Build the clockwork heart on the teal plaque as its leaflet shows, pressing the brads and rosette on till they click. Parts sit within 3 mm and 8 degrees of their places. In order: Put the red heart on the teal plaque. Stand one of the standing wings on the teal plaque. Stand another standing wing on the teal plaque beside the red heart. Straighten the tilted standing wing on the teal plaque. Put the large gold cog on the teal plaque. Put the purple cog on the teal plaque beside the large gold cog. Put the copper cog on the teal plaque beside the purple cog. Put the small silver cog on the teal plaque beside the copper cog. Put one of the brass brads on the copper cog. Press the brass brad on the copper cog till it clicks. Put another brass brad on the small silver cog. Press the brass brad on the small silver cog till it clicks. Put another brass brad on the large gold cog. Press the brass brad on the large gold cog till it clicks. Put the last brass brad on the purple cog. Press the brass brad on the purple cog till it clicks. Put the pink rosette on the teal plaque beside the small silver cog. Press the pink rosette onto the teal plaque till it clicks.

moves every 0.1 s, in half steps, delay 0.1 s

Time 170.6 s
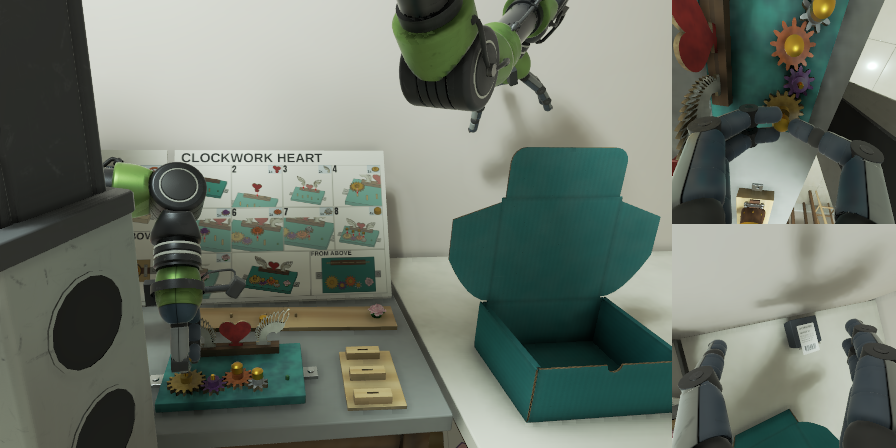C520 R588528506535581548593463494126t500425646i512574647m488574647e534504414 L449605395500600500520500402006t500513629i512489631m488489630e366526387

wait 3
L499500498
hold
hold
L499502498
hold
L499504498
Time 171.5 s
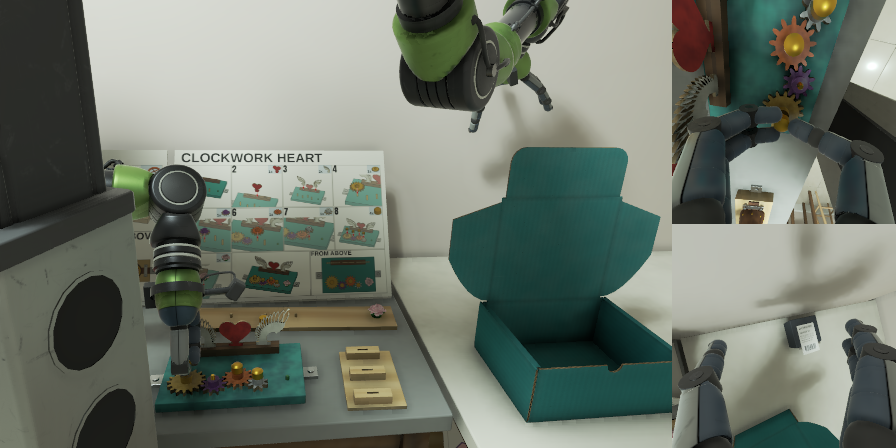C520 R588528506535581548593463494126t500425646i512574647m488574647e534504414 L450605395500600500520500402006t500513629i512489631m488489630e366526388

L498508500
L498510500
L498512500
L499510498
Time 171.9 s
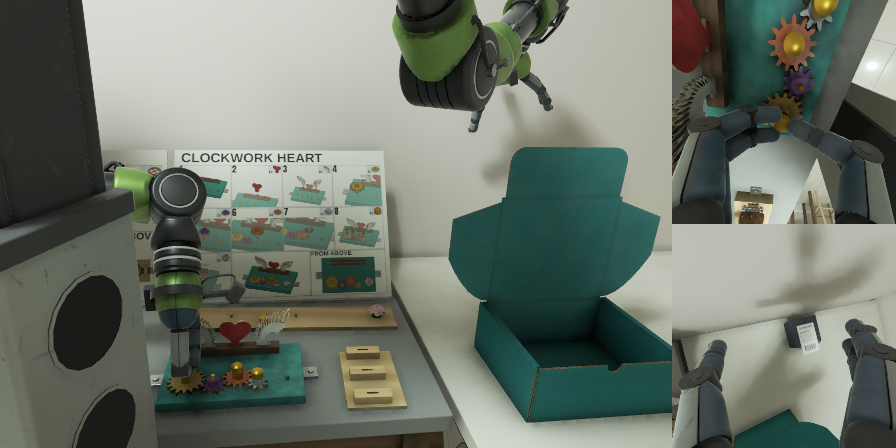C520 R588528505535581548593463494126t500425646i512574647m488574647e534504414 L450606395500600500520500402006t500513629i512489631m488489630e366526388

hold
hold
L499500498
hold
hold
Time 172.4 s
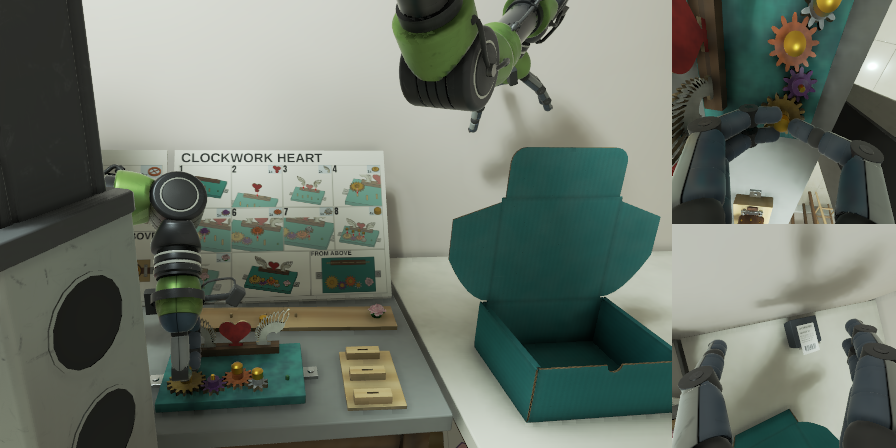C520 R588528506535581548593463494126t500425646i512574647m488574647e534504414 L450607395500600500520500402006t500513629i512489631m488489630e367526388

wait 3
Li500502499m500502499
Lt500499500i500501500m500501500
Lt500501500i500499500m500499500
Lt500502500i500498500m500498500
L498500500t500503500i500497500m500497500
hold
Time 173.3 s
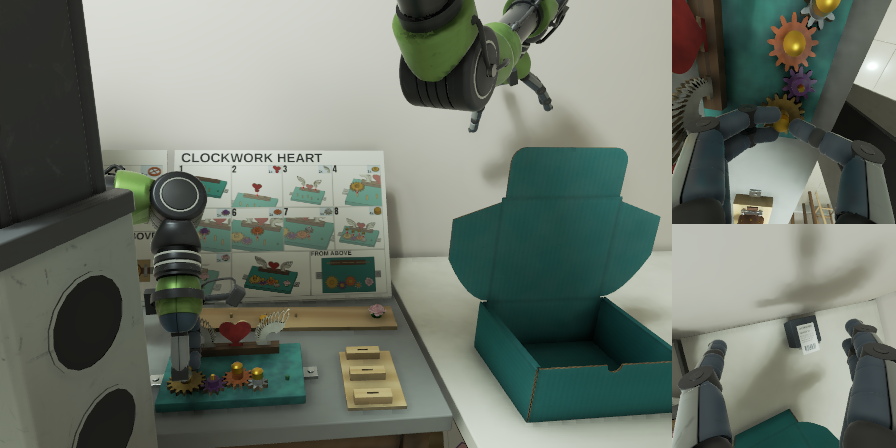C520 R588528505535581548593463494126t500425646i512574647m488574647e534504414 L450607394500600500520500402009t500514629i512488631m488487631e367526388

Li500498500
Li500498500m500499500
hold
L499488498
L499472498
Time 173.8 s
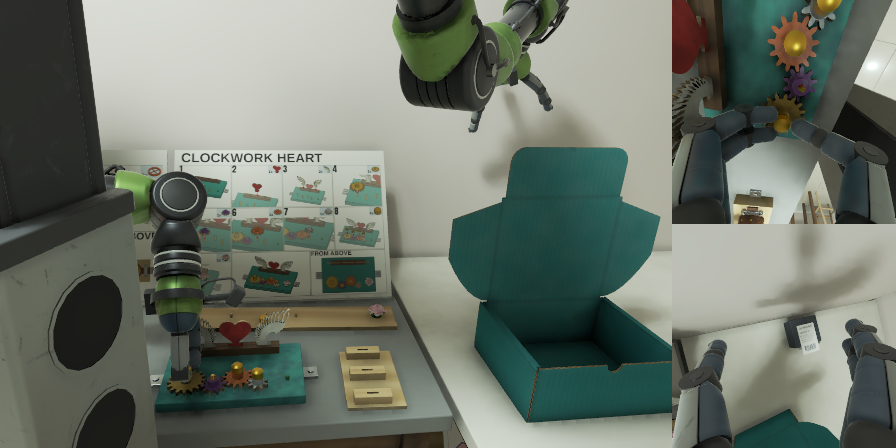C520 R588528505535581548593463494126t500425646i512574647m488574647e534504414 L449607395500600500520500402013t500516629i512485631m488485631e367526388

L498470501
L497478505t500498500i500502500m500502500
L496490509t500495500i500505500m500505500
L495496511m500505500
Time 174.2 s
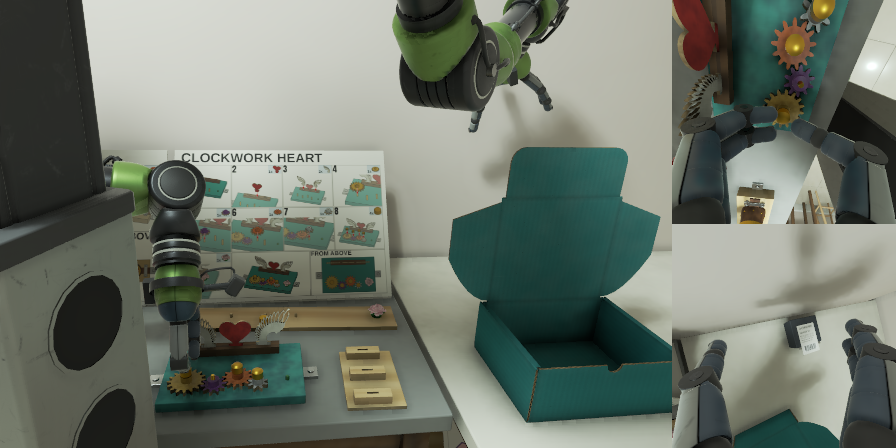C520 R588528505535581548593463494126t500425646i512574647m488574647e534504414 L449603395500600500520500402012t500515629i512486631m488486631e366526387

L496504509t500495500i500505500m500505500
L497514505t500495500i500506500m500505500
L498520501t500495500m500505500
L498522500t500499500i500501500m500501500
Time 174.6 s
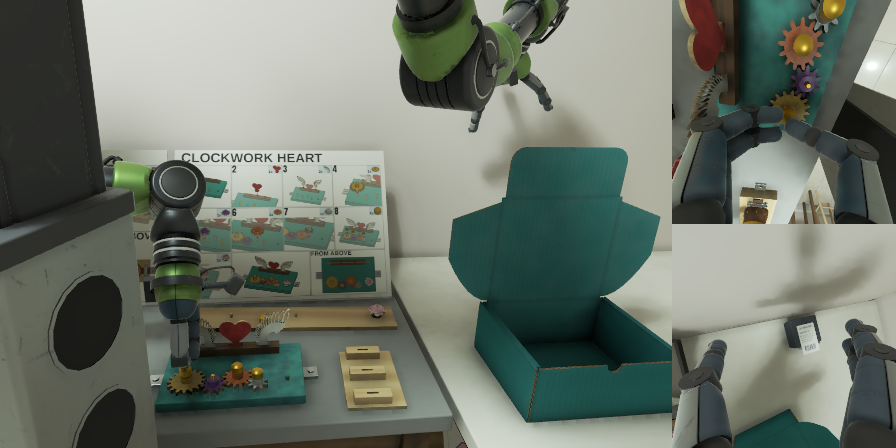C520 R588528505535581548593463494126t500425646i512574647m488574647e534504414 L449604396500600500520500402000t500508629i512493631m488493631e366526387

L498524501500500500500t500495497i500504497m500504497
L498526501t500491494i500508494m500508494
L497528503t500486492i500513492m500513492
L497526503
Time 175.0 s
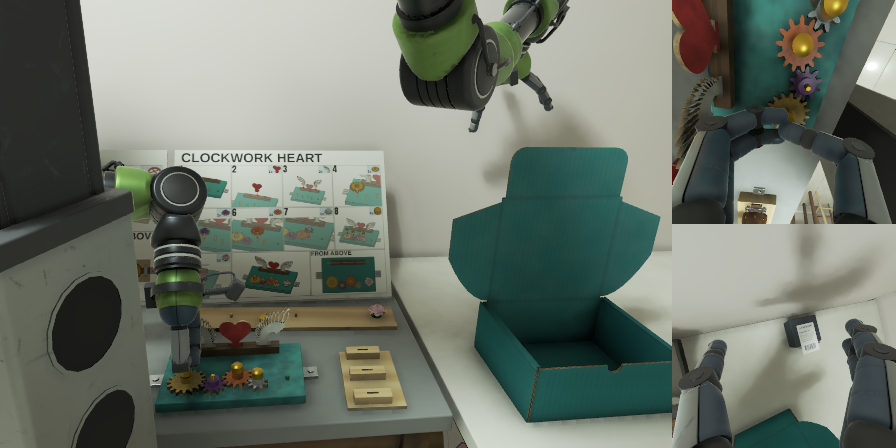C520 R588528505535581548593463494126t500425646i512574647m488574647e534504414 L449606396500600500520500402000t500502623i512496628m488496628e367526387

Lt500492496m500509496
Li500508497
hold
hold
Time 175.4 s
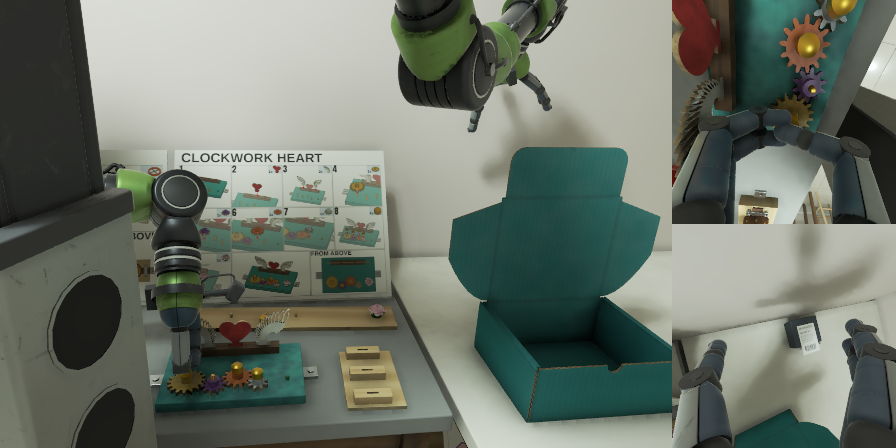C520 R588528506535581548593463494126t500425646i512574647m488574647e534504414 L449607397501600500520499402000t500499622i512498626m488498625e367526387

hold
hold
L497496497
L497472495
L503438486506496501500
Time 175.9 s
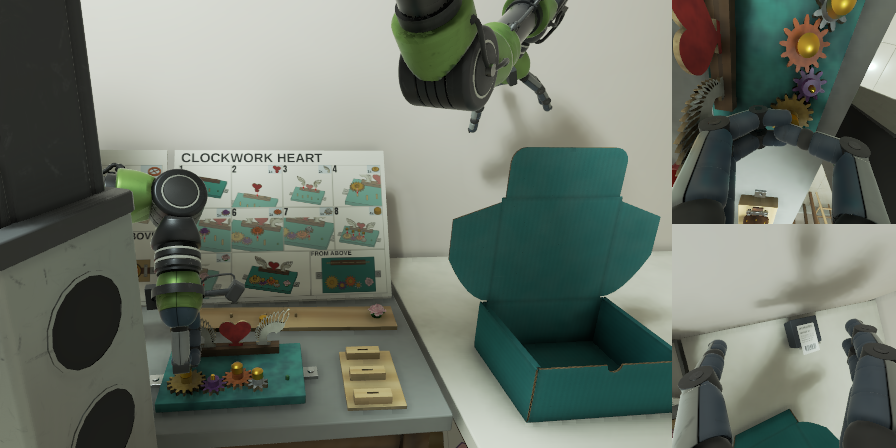C520 R588528506535581548593463494126t500425646i512574647m488574647e534504414 L449607397501600499520499402000t500500623i512498627m488498626e367526387

L513408481512490501500i500508496m500508496
L525408492518470503500t500498499i500503498m500503498
L536426513520448503500t500508503i500494501m500494501
L537448541516432502500t500515506i500487503m500487503
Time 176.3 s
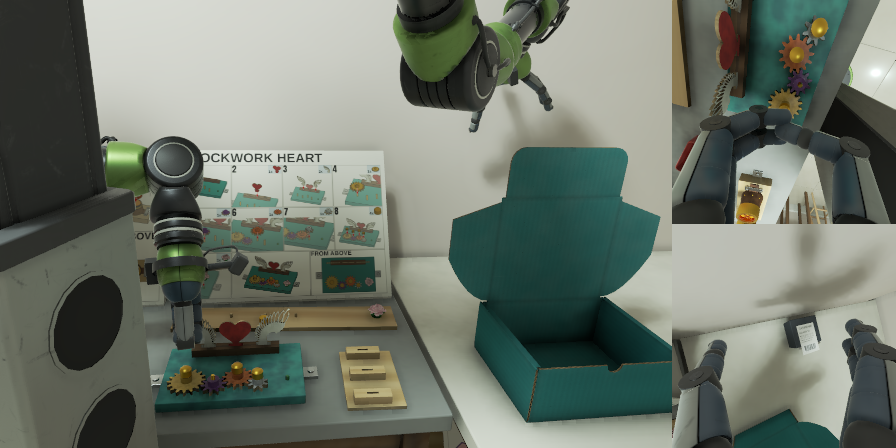C520 R588528505535581548593463494126t500425646i512574647m488574647e534504414 L452594396499600506529506404000t500501624i512498628m488498628e364526388

L538462561512422501500t500515505i500487502m500487502
L534472577506418500500m500491502
L529480586502418499500
L528488590500418498500
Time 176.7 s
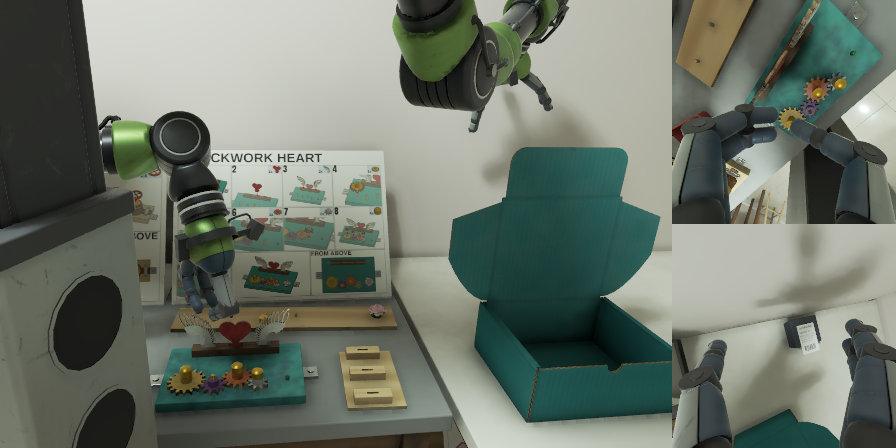C520 R588528506535581548593463494126t500425646i512574647m488574647e534504414 L458588405494599511565512425013t500516629i512485630m488485630e366526388

L528498592501418496500
L532508593500418494500
L534518593500418492500
L537526596499418489500
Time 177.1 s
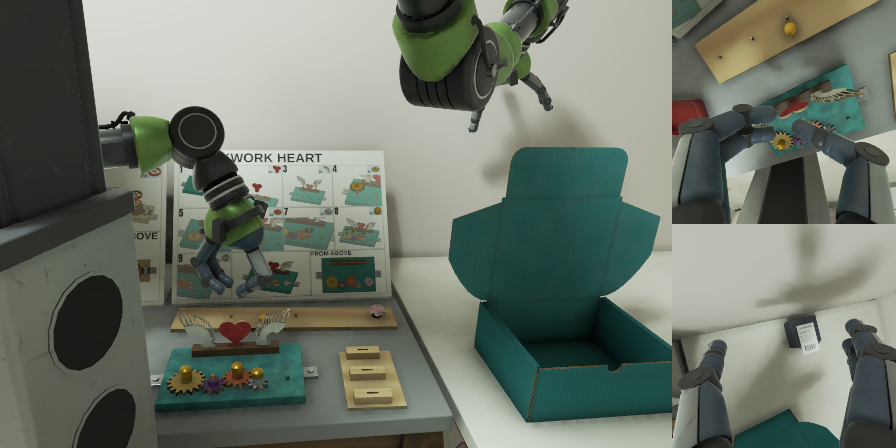C520 R588528505535581548593463494126t500425646i512574647m488574647e534504414 L463588420492599507592510461015t500516629i512484630m488485630e372527387

L535536596497420487500
L534556591497424487500
L529574582497434487500
L518580558498452491500
